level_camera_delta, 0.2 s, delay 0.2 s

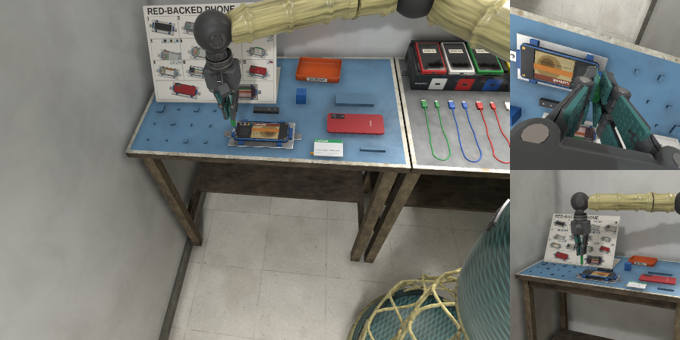R -127 628 669, 1 100 0, -99 1 16, 6. Base. Camera 1585, -8 81 59, 100 9 0

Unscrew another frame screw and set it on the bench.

R499508501499403500494 B500500500
